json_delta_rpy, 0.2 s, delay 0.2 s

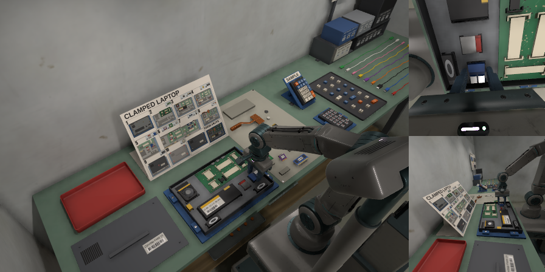R 324 72 41, 0 0 -100, 100 5 0, 39. Base. Camera -131 597 986, 58 -37 -73, -56 -83 -2

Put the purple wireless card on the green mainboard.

{"arm": {"position": {"x": 1.9, "y": -33.1, "z": 15.9}, "rotation": {"roll": 0.0, "pitch": -0.1, "yaw": -1.0}}}
